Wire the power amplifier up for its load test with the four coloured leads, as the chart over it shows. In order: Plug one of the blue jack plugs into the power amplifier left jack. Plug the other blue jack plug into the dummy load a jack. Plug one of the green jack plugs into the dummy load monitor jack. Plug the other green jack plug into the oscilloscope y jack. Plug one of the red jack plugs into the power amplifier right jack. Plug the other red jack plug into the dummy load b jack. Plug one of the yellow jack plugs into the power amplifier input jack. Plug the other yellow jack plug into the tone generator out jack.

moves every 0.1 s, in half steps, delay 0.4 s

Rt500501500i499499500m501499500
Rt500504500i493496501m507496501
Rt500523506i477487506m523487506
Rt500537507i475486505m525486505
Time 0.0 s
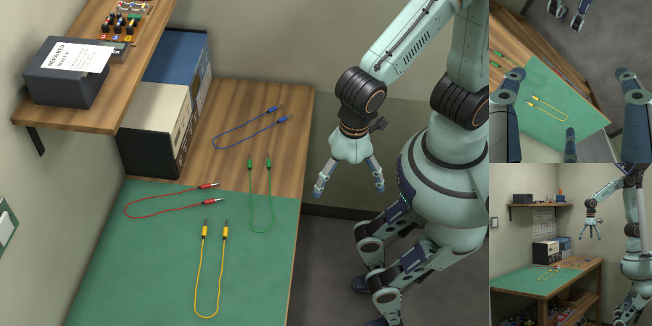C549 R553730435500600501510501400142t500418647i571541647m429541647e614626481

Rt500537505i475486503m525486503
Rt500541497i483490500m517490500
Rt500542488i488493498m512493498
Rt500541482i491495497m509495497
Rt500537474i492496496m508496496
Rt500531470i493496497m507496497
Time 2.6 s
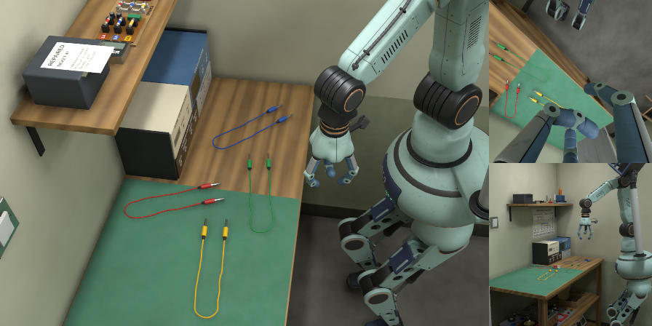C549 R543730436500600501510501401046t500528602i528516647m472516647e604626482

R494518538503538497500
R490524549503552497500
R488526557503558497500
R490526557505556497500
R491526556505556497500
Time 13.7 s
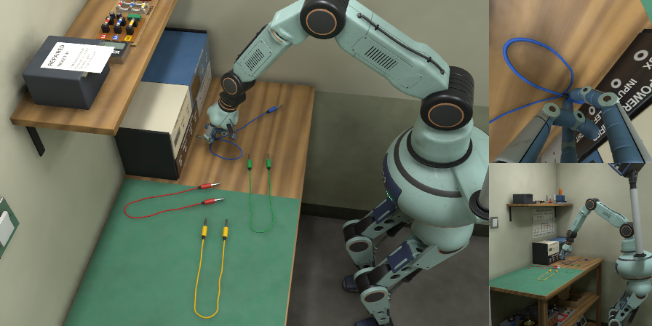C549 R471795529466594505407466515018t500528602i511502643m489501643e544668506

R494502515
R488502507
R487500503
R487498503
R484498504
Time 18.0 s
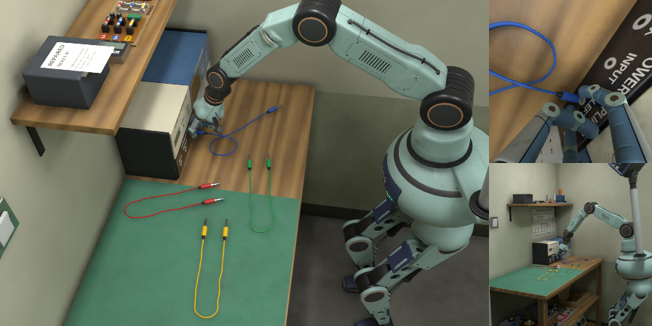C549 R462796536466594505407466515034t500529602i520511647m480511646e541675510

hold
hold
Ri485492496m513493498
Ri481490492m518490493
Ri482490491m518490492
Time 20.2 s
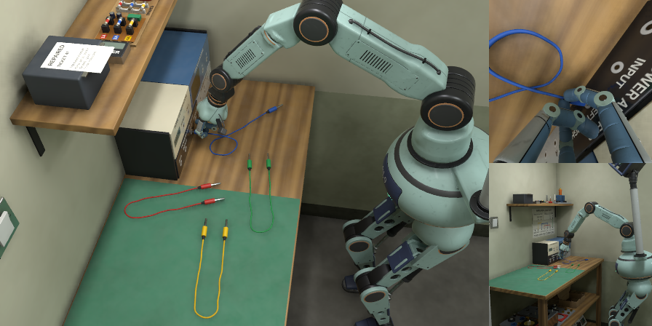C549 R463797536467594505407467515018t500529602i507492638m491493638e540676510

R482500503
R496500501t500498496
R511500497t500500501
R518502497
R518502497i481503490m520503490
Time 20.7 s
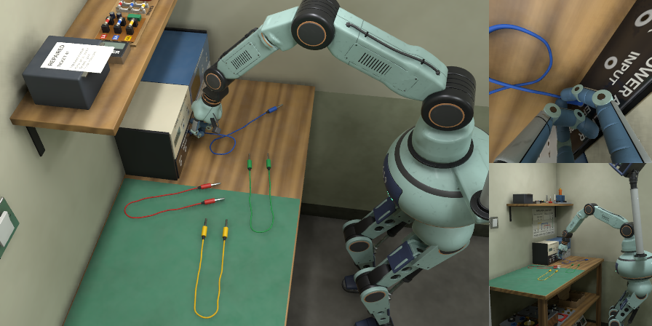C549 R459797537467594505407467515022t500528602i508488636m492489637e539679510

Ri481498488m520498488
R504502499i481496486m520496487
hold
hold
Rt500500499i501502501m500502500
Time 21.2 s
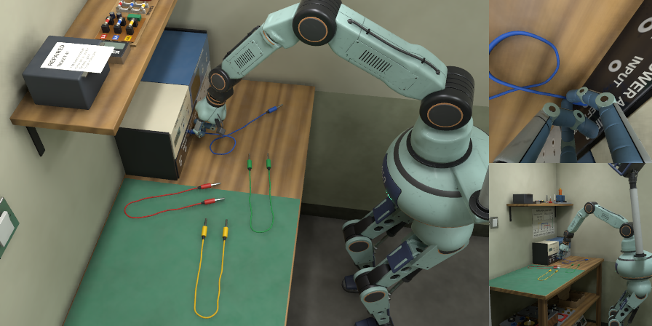C549 R462796537466594506407466515013t500528603i507498640m492498641e540676510

Ri510506499m490506499
Ri510506499
Ri510505498m490505498
Rt500500501i514510503m486510503
Ri513512506m487512506
Ri509510506m491510506
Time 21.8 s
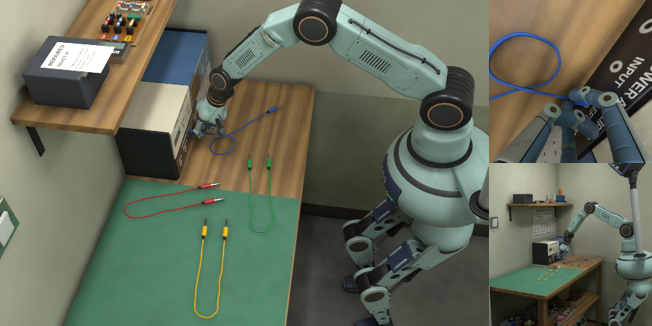C549 R463797536466594505407466515019t500529602i512501640m488501640e540675510

Rm497505504
Ri500502502m500502502
hold
hold
R504488499
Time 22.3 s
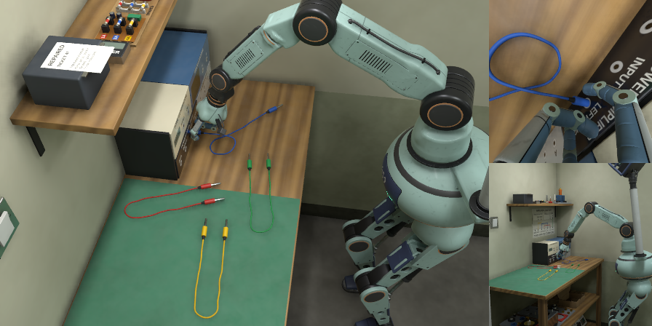C549 R463797536466594505407466515045t500529603i528514645m472515645e540675510

R511476499500502500500
R522464502497514497500
R533458509493526494500
R539466517490538491500
R542478522488550490500
R539486525489556489500
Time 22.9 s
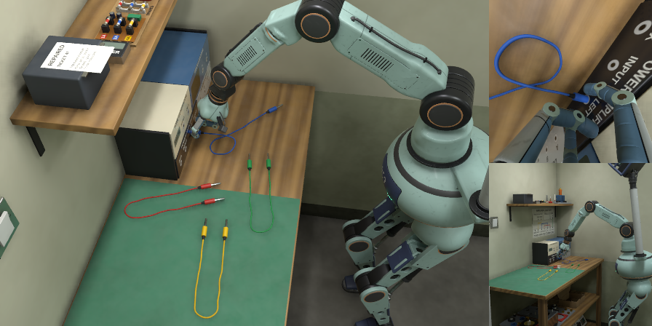C549 R465793536467594506408466517046t500528603i528516646m472516646e542673510

R541486526489558489500
R541488526491558489500
R541490524493558490500
R541492524494558490500
R541494526496558491500
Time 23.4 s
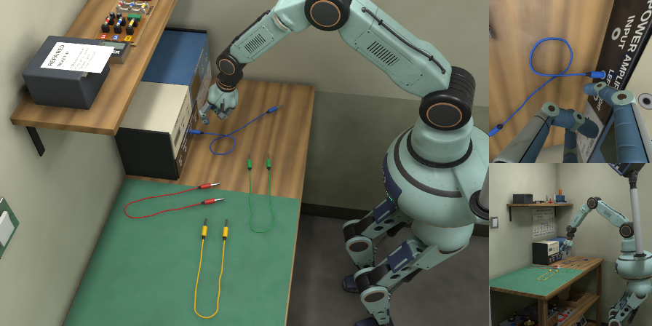C549 R475786542478597509421477557046t500529603i528516646m472516646e547665510

R541496526498558491500
R541498524501558490500
R541502524503560490500
R539504525504558493500
R541506526504558493500
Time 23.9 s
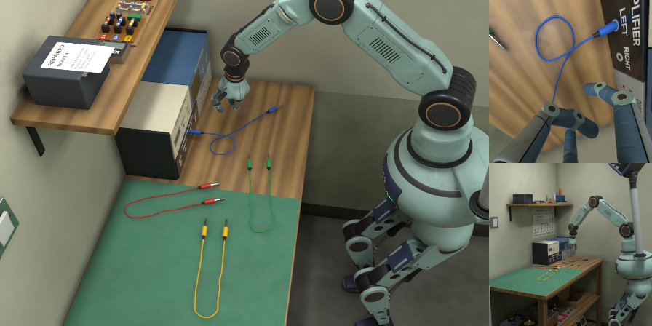C549 R487784549492599512461486591046t500529603i528516646m472516646e549663512

R541508526506558493500
R541510526508560494500
R541512524510558493500
R541514524512558493500
R539514523514556496500
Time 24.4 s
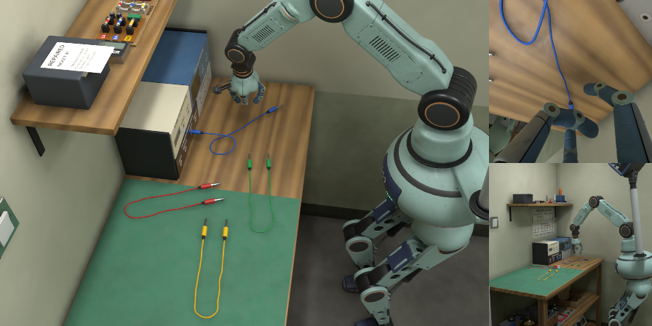C549 R499784556507599515514484598046t500528603i528516646m472516646e550663515

R539514523514554496500
R535512522514550496500
R526510518512538495500
R518506511509522498500
R509502505504510499500
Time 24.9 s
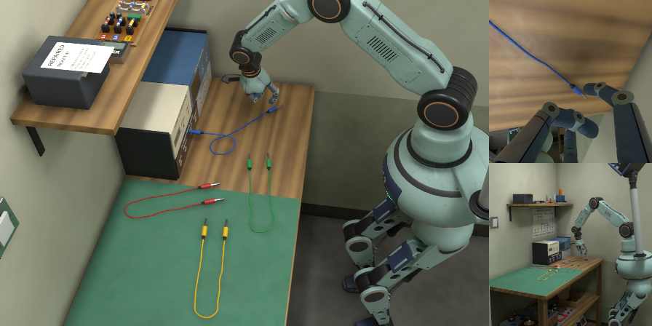C549 R510788563521596518561473574046t500529603i528516646m472516646e550666518

hold
hold
hold
R498522499500504500500
R496544499500506500500
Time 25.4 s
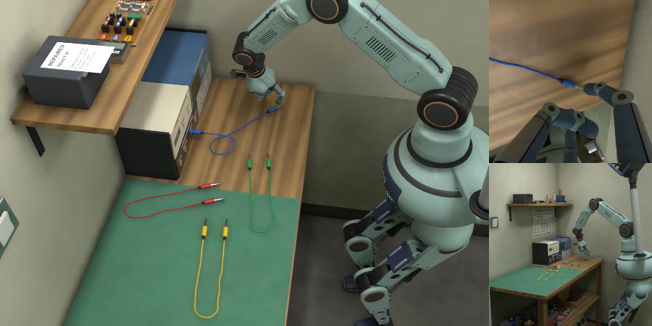C549 R516789566528594520577466555046t500529603i528516646m472516646e549668520

R496552499500504500500
R498546499502502501500
R500532500
R500520500
hold
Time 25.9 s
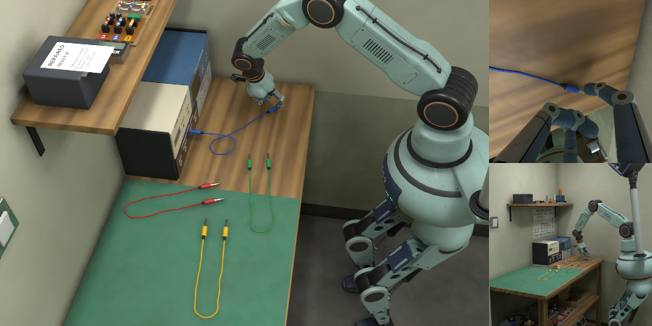C549 R515795566529594519578466553046t500529603i528516646m472516646e547671521

hold
hold
Ri491495500m509495500
Ri486492499m514492499
Ri483490495m517490495
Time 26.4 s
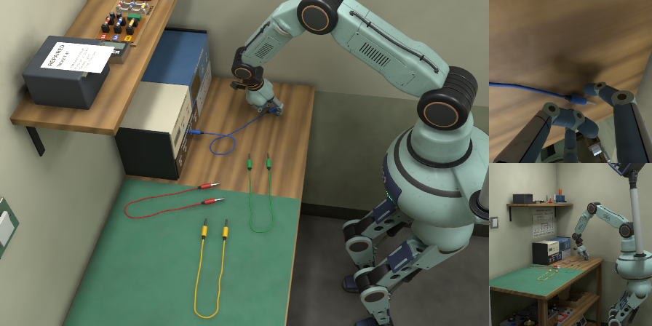C549 R515802566529594519578466552046t500528603i528516646m472516646e545677523

Ri482490493m518490493
Ri483490492m517490492
Ri484492492m516491492
Ri482493491m518493491
hold
Ri482496490m518496490
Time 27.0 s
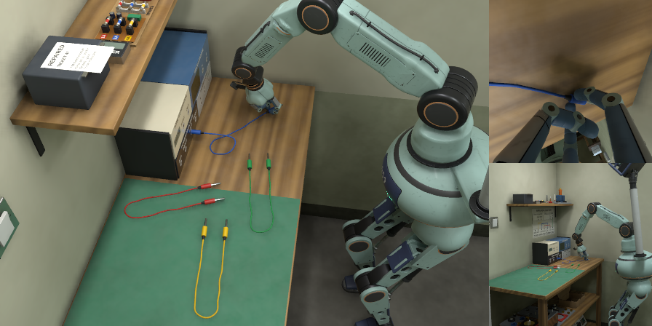C549 R515802566528594519578466552021t500529603i512506643m488506643e545677523

hold
Rt500500499
hold
R498502499
R498490499
R499472498
R498448499498494501500
R494434498494484500500
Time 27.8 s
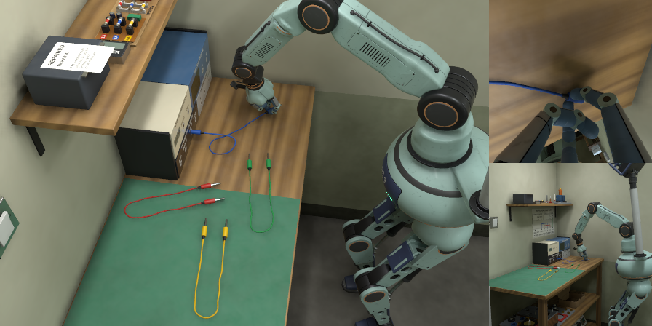C549 R515801566529594519578465552018t500529602i511502644m489502644e545676523

R486448498489468501500
R476472497484452504500
R473490499484446506500
R471498498486442506500
R474500497488442505500
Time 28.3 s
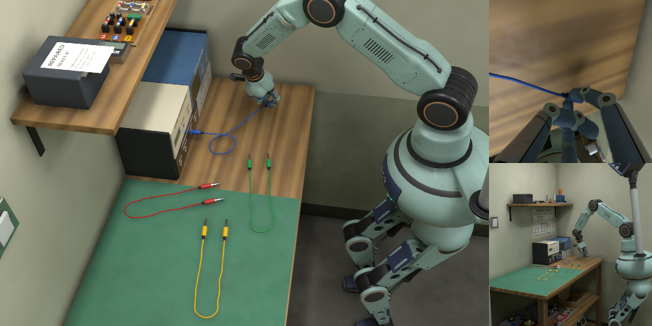C549 R514790566526595519573468560018t500528602i511501644m489501644e549668520

R474500497490444506500
R474500497490442506500
R473500499492440508500
R473500499493442509500
R474500497496442507500
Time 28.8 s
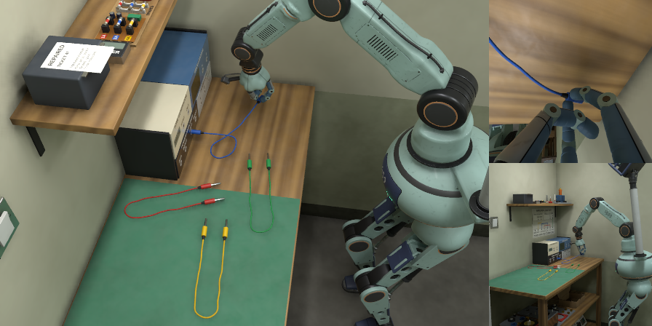C549 R507788565514598516539480590018t500529602i511501644m489501644e550666520

R474500497498442508500
R473500499500440508500
R473500499502440509500
R474500497504442509500
R474500497506442510500
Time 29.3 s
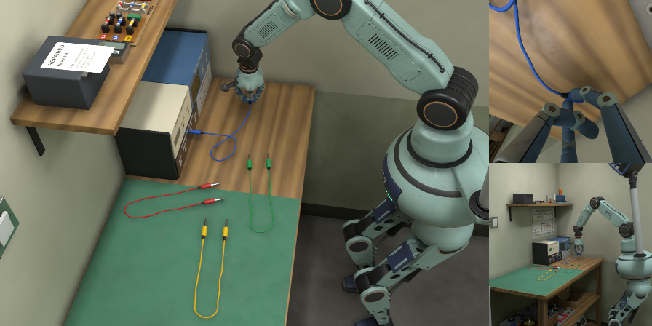C549 R499788564500599513487487598018t500528602i511501644m489501644e551665521

R474500497506442510500
R474500497507442510500
R471500498509442511500
R471502498511442511500
R471506498511444511500
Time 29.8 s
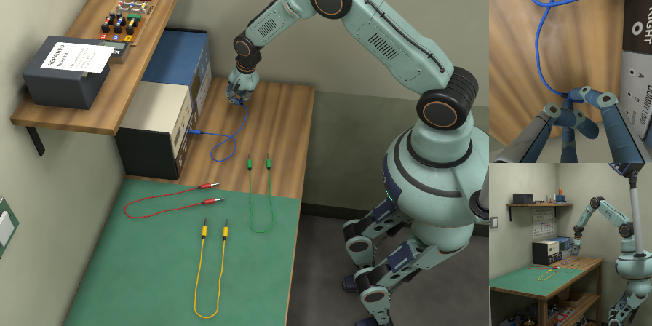C549 R492788563485598510438483576018t500529602i511501644m489501643e552665521

R467520499512454510500
R462532502510464507500
R468532503505480504500
R481522503501494502500
R492512500
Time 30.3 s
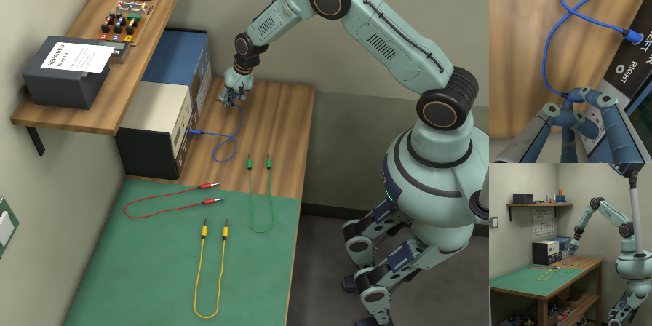C549 R484789562471595506410470532018t500528602i511501644m489501643e551666522

hold
hold
R500500500
R499500502
R499500512
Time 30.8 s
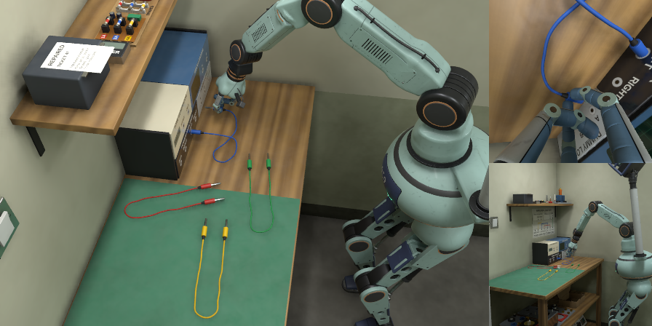C549 R477795563466594505407466515018t500529602i511501644m489501643e547674524

R498500522
R496500528
R497500526
R493500517
R488500507
R485500502
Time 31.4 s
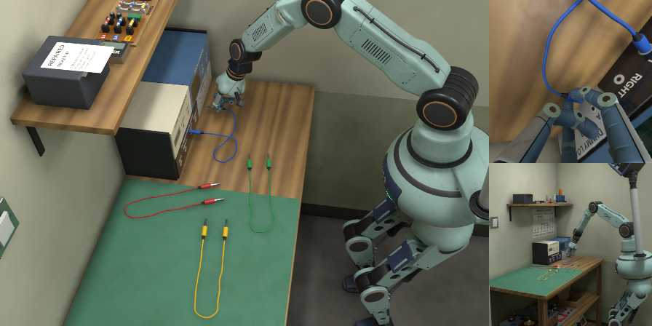C549 R476796565466594506407466516018t500528602i511501644m489501643e547675526

R485500500
R485498502
R482496503
R484498504
R487500503
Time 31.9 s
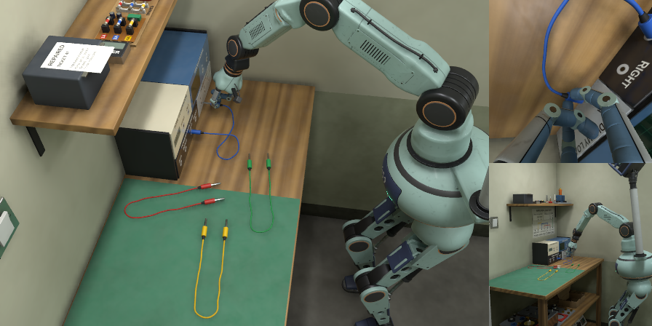C549 R474796569466594505407466516018t500529602i511501644m489501643e547678528

R489498503
R491498502
R491500502
R491500502
R491500502
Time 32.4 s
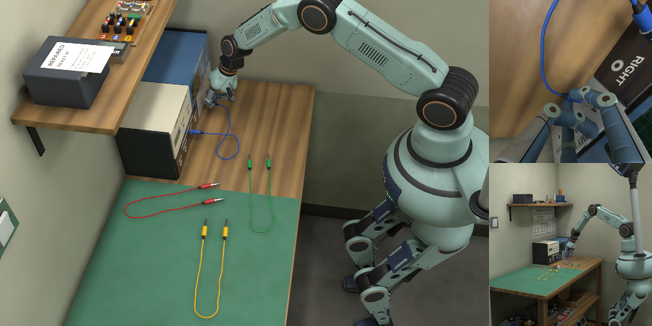C549 R470795570467594505407466516018t500528602i511500643m489500643e545680528

R491500502
R491500502
hold
R491500502
hold
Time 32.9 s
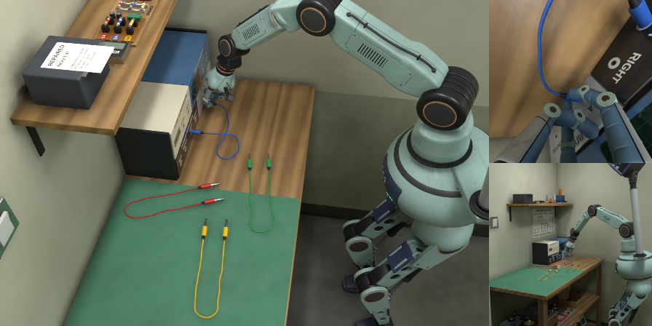C549 R468795570466594505407466516018t500529602i511499643m489499643e545682528

R500500500
R507498498
hold
hold
R502500501
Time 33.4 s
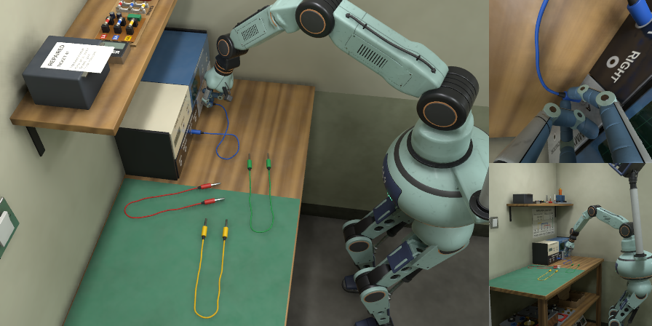C549 R467795570467594505407466516018t500528602i511497642m489497642e544683528

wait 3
Rt500500501i510506499m490506499
hold
Ri510505498m490505498
Rt500500499i511508501m489508501
Ri503506504m496506504
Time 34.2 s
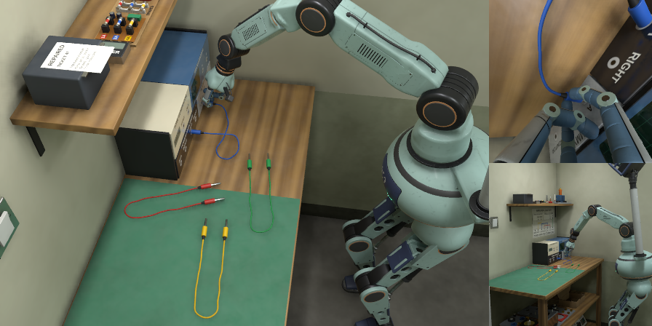C549 R468795570466594506407466516018t500529602i511499643m489499643e545682528

Ri500505504m500505504
Ri497502503m503502503
Rt500500501i497501502m503501502
hold
hold
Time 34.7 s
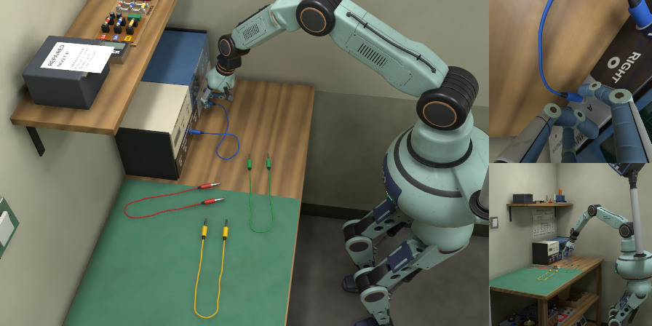C549 R468795570466594506407466516037t500529602i524509643m477509643e545681528

Ri499500500m501500500
hold
R502502499
R515508498
R526512497
R519508497
hold
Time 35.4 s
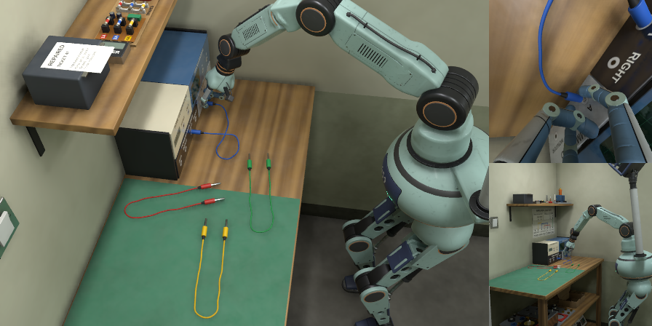C549 R468795570466594506407466516034t500529603i520511647m480511647e545681528

hold
hold
Ri491495500m508495500
Ri481490492m518490492
Ri481489491m519489491
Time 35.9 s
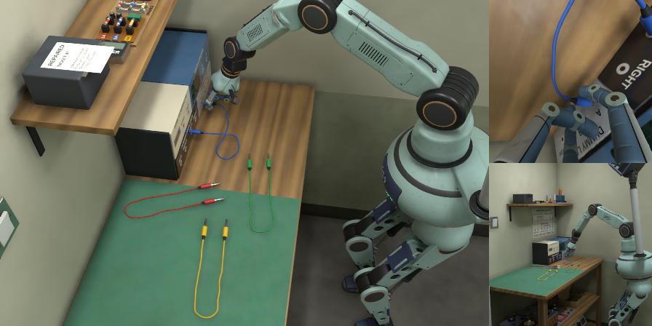C549 R472797569466594506407466516034t500528603i520511647m480511647e546680528

Ri480489488m519489489
Ri480491485m519492487
Ri479493485m521493485
Ri479495486
Rm520495486
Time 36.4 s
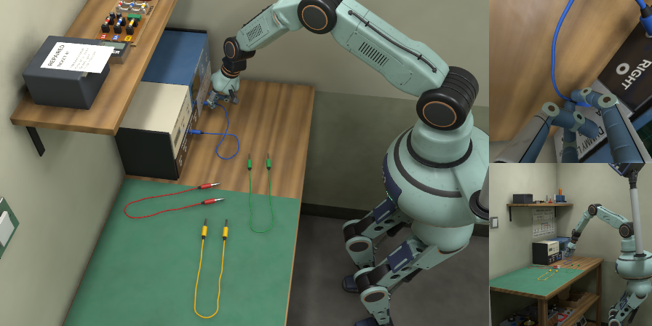C549 R472797569466594506407466516016t500529603i510503643m491503643e546680528

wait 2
R494500500
R485500502
R478498504
R474498505
R469500506
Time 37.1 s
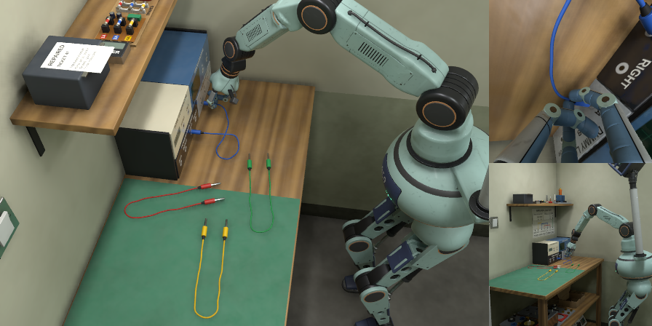C549 R471797570466594506407466516015t500528603i509501642m492501642e546680528

R467500505
R470500504
R472498505
R476498504
R482498503
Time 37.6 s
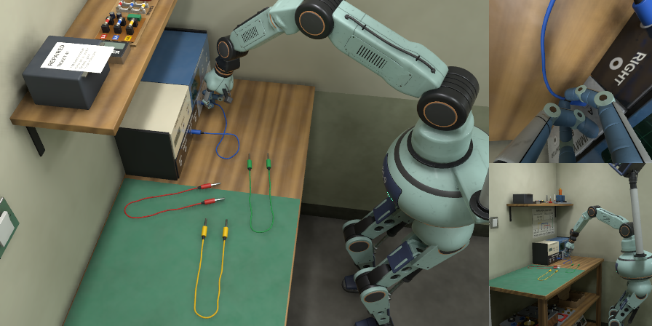C549 R466797570467594505407466516018t500529603i509493640m491494639e544684528

R496498501t500500497
R511498499t500498495
R518500497t500499495
R518500497t500500499i479503489m521503488
hold
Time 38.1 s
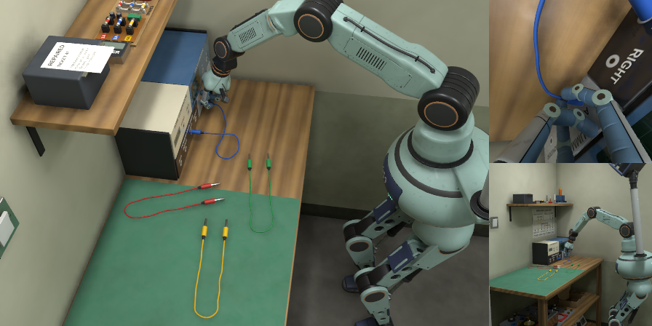C549 R465797571467594505407466516022t500528603i509488637m492489637e543686528

hold
R504500499
hold
Rt500501503i499502499m501502499
Ri510505499m490505499
Ri510505499m490505499
Ri511504498m489504498
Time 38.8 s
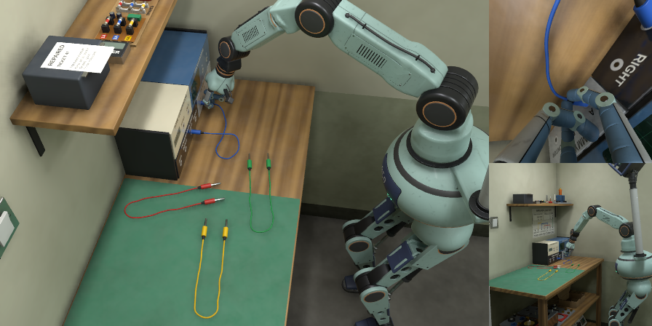C549 R468797570466594506407466516014t500528599i508498641m492498641e544682528

Ri514510503m486510503
Ri513512505m487512506
Ri508511505m492511506
Ri502507504m498506504
hold
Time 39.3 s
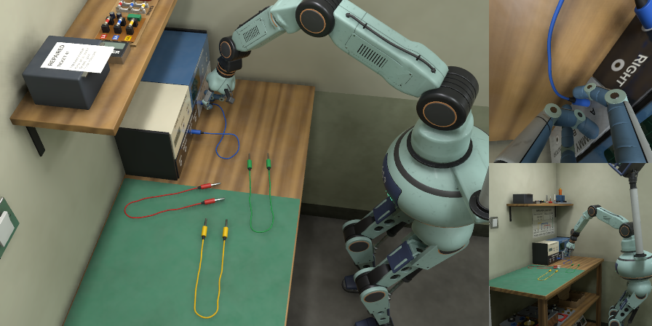C549 R468797570466594506407466516029t500529602i519503640m481503639e545682528

hold
R504490499
R509478496500502500500
R516464488501508498500
R522456473499514498500
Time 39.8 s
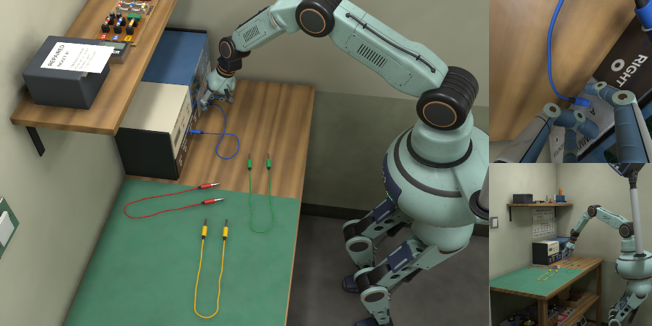C549 R468797570466594506407466516047t500529602i528516646m472516646e545682528

R529460450495528495500
R533472433494542492500
R531480426496548493500
R530484421496548493500
R532488424497548495500
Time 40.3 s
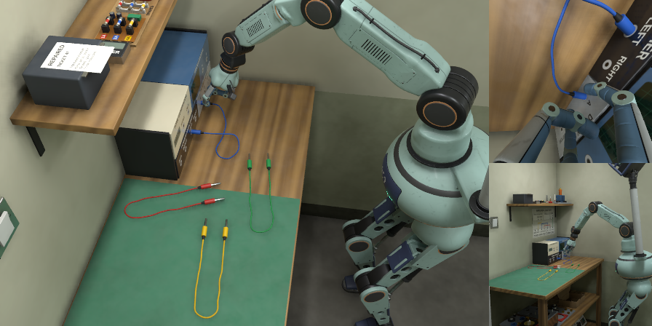C549 R474788564469595508409468527046t500529602i528516647m472516646e548671522

R532490422497552495500
R532494422499552496500
R530500423501552496500
R530506423501550498500
R532510424502550501500
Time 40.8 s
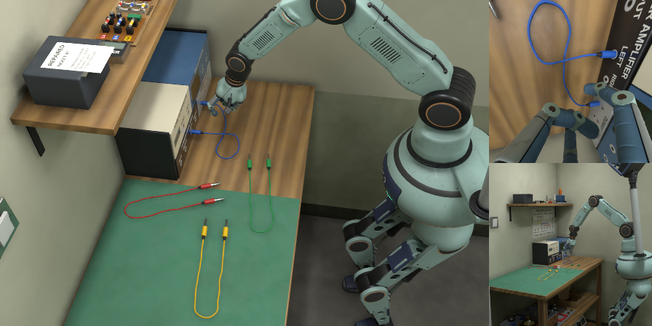C549 R482784546478596517426473562046t500529602i528516647m472516646e550661511

R532514422504552501500
R532516422506550502500
R531518426506548502500
R528518431506546502500
R521514448504534501500
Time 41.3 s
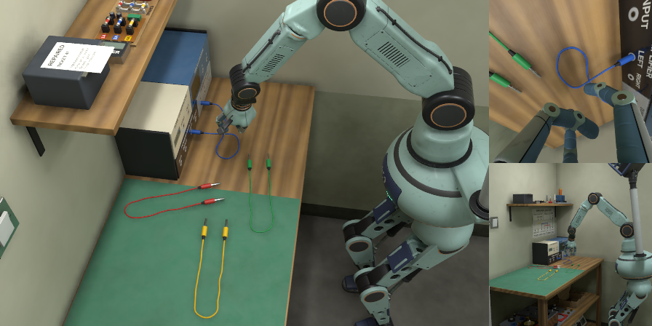C549 R491785525490596526463472588046t500529602i528516647m472516646e551657497

R513508468504522501500
R508504486
hold
R500500500
hold
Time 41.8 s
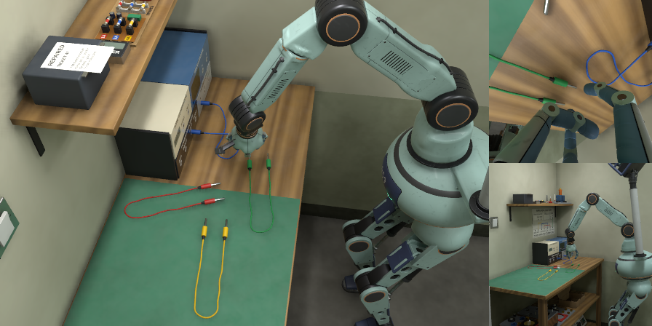C549 R498789508500594534498466594046t500529602i528516647m472516646e549658486

R501504498
R500524492
R501546488500498500500
R501554490500496500500
R501554490
R502540494
